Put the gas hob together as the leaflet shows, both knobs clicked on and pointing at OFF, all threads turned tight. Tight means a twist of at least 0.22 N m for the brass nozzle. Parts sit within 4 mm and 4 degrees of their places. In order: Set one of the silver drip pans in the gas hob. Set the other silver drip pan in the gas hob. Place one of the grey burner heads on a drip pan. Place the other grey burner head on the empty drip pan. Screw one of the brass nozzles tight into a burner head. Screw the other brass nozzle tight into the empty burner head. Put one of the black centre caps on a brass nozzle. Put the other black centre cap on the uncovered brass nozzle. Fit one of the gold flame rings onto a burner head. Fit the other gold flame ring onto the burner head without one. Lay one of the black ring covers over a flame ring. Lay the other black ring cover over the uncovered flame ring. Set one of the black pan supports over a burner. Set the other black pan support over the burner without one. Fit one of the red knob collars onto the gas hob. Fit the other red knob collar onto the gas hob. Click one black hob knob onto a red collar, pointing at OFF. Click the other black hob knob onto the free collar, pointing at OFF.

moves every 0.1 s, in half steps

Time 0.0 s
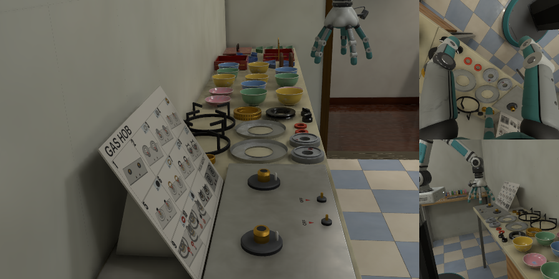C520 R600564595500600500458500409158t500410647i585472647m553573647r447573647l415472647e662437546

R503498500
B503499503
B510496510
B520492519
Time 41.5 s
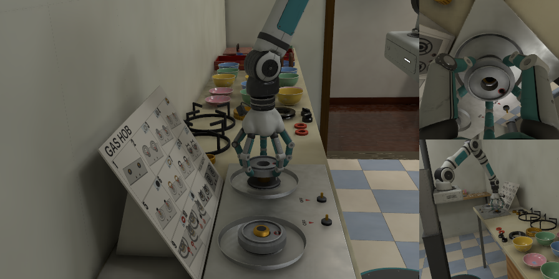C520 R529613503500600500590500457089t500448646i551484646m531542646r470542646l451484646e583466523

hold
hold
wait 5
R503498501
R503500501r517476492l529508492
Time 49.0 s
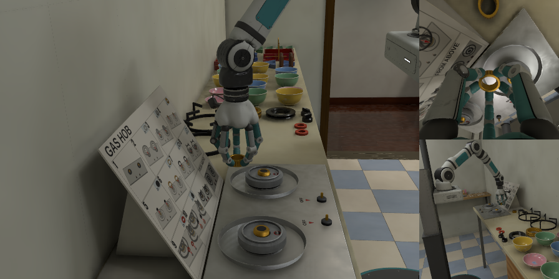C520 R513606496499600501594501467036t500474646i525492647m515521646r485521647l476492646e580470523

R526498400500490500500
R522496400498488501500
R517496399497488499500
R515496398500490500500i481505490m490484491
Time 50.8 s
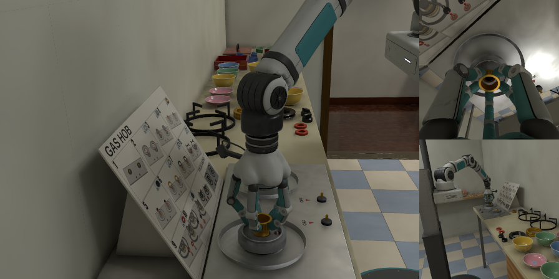C520 R520612436499600501599501487036t500474646i525492647m516521646r485521647l476492646e586494493

R502504499
R502508499
R503508501
R503506503m490485492r511484491l518504491
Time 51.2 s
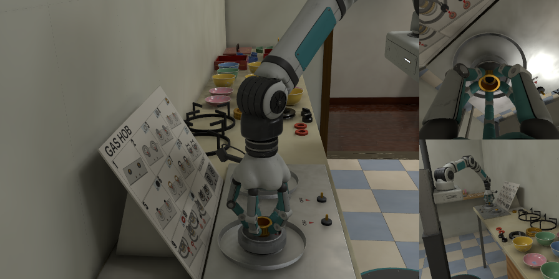C520 R520614436499600501599501487036t500474646i525492647m516521646r485521647l476492646e586496492

R501502504
R501500502
hold
hold
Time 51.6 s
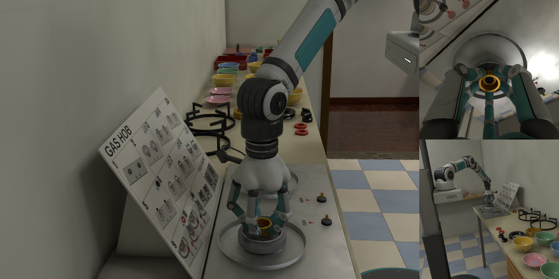C520 R520614436499600501599501487036t500474646i525492647m516521646r485521647l476492646e586496492

R503500501498510501500
R503502501498526501500
R501502502500558500500
R501502502500588500500
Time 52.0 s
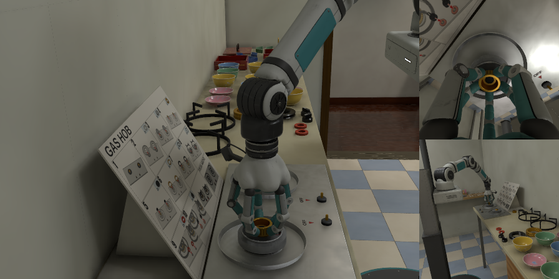C520 R520614436499600500594501465036t500474646i525492646m516521646r485521647l476492646e585496492

R503502501499600503500
R503502501499604503500
R503502501500604500500
R503502501500604500500
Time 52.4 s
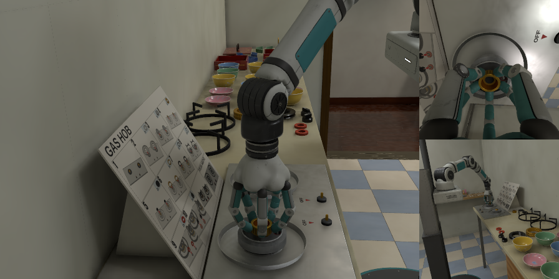C520 R520614436499600501543501410036t500474646i525492646m516521646r486521646l476492646e586496492

R503502501498604501500
R503502501498602501500
R503500501498602501500
R503500501499604503500
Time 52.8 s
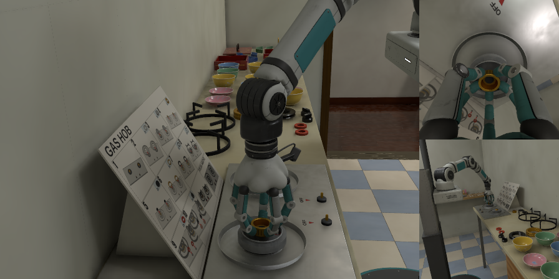C520 R520614436499600501467500406036t500474646i525491646m516520646r486520646l476492646e585496492

R503502501501604502500
R503500501500604500500m489486492r509485491l517504492
R502500499498604501500
R502500499498604501500
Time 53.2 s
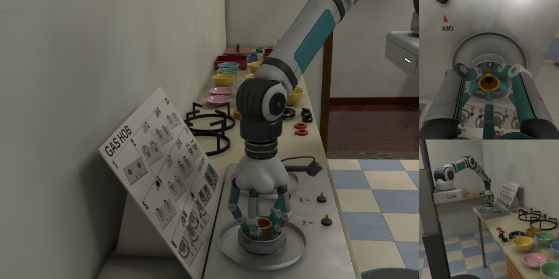C520 R520614436500600501410500457036t500474646i525491646m515520646r485520646l476491647e585497492

R503500501499604503500
R503500501499604503500
R502500499498602501500
R502500499498602501500
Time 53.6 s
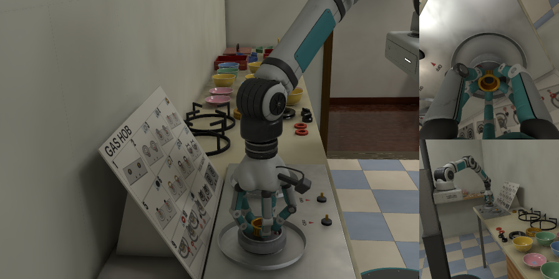C520 R520614436500600500405500533036t500474646i525492646m515521646r484520646l476491647e585496492

R502500499499604503500i481505491m491486492r511485491l518506491
R502500499501604502500
R502500499498604501500
R500500500498604501500
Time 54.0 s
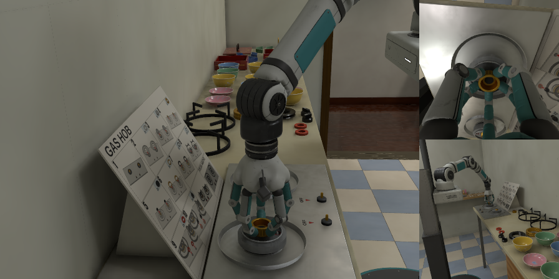C520 R520615436500600500456500590036t500474646i525492646m515521646r484520647l475492647e585496492

R500500500498604501500
R500500500499604503500
R502500499501600502500t500512495i484503492m493487493r510487492l516504492
R502500499500568500500t500505498i493501497m497494497r504494497l507502497
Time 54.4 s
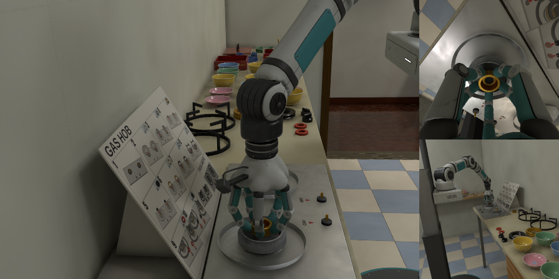C520 R520615436500600500531500595036t500474646i525492646m515521646r485521647l476492646e585497492

Rt500499500i499500500m499500500r499500500l499500500
R501500502i501500500m499500500
R501498502501494502500t500499500m500500499r499500500l499499500
R503498501501460502500t500499500m500500499
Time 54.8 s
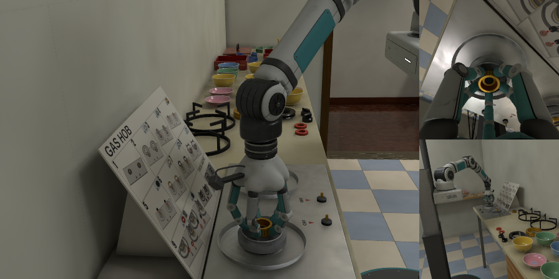C520 R520615436500600501540500592040t500473646i526492647m516523647r483523647l473492647e585497492

R503498501500420500500t500498500i502499500m502501500r499501500l499499500
R503498501500400500500t500497500i503499500m502502500r499502499l497499500
R501496502500398500500m502502500r499502499
R503496501500398500500m501501500
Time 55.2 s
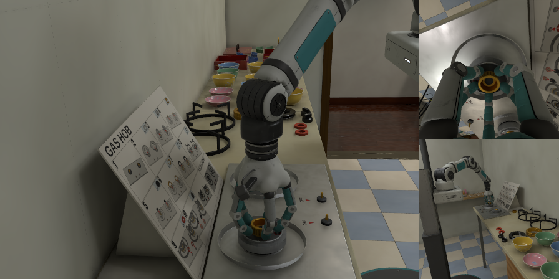C520 R520615436499600501473499596045t500470647i529491646m518525646r482524646l471491647e585496492

R503498503499396498500
R503498503501396497500t500499500r500501500
R501498502500398500500
R503498501500398500500
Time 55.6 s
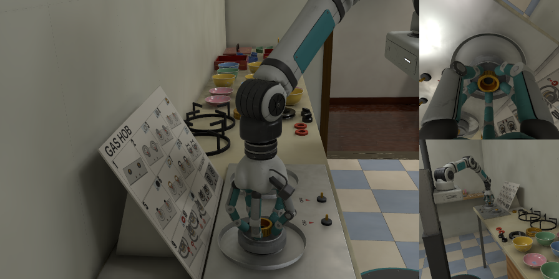C520 R520615436500600500412499548046t500469647i529491647m518525646r481525646l470490647e585497492

R503496503500396500500
R503496501500396500500
R503496501502398499500
R503498501502398499500
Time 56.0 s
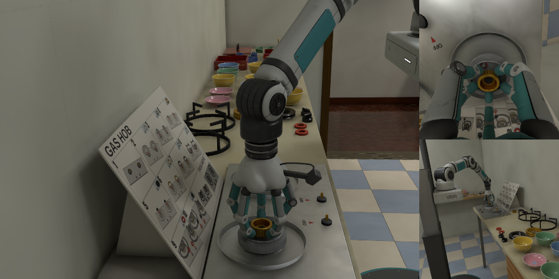C520 R520615436500600501404500472047t500469647i529491647m518525646r481525646l470490647e585497492

R503498501500396500500
R503498503500396500500
R503496503500398500500
R501498502500398500500
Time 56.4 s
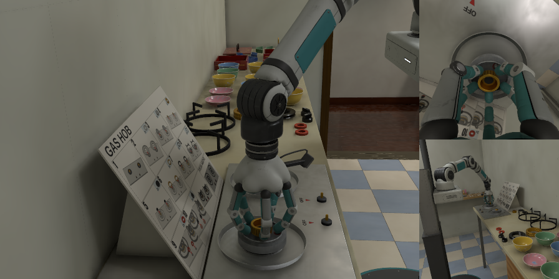C520 R520615436499600501453500412047t500469647i529491647m518525646r481525646l470490647e586496492

R501498502502396499500
R503498503502396499500
R503496501500398500500
R503496501500398500500
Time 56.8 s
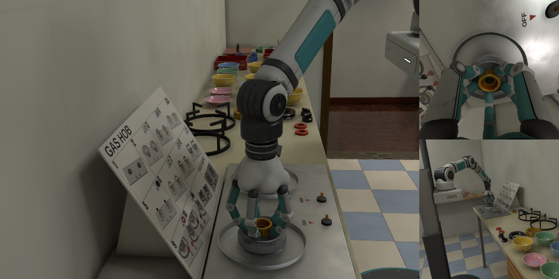C520 R520615436499600501529501404047t500469647i529491647m518525646r481525646l470490647e585496492

R503498503500396500500
R503498503500396500500
R503496501500398500500
R503498501500398500500l501500500
